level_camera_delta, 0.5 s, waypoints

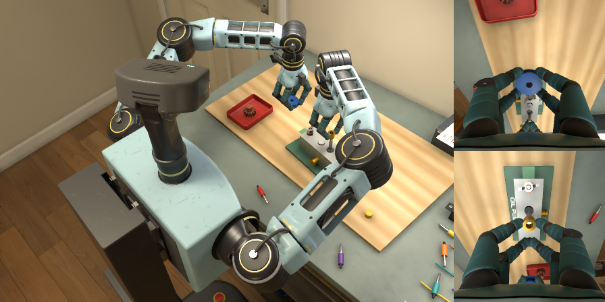R 200 887 847, 0 100 0, -83 0 -56, 15, tips 19 -16 131, 19 16 131, -19 6 130, -19 -6 131. L 114 884 970, 0 100 0, 83 -1 56, 17, tips 19 16 131, 19 -17 130, -19 -18 130, -19 17 131. Base. Camera 1033, -7 75 66, 100 9 0

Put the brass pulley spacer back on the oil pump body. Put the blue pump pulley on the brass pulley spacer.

R503518499501500500486t500505498i500492497m500494497r500507497 L500500500500500500486t500497499i500506498m500506498r500493498 B500500500
